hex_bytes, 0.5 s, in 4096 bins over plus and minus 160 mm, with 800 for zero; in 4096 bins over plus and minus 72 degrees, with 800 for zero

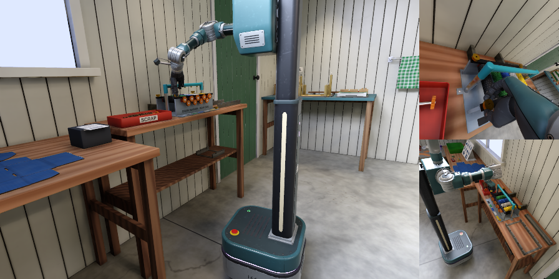R -195 68 1327, 0 100 -1, -21 1 98, 18, tips 9 31 123, 24 61 124, 7 67 126, -10 41 57, -22 41 52. Base. Camera 1015, -1 25 97, 100 4 0

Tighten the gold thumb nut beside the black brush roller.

8017FD8037FD80A9FEFFF83D8587C97FC7DF7ED7FC7CC7DE8058117F5800800800800800800
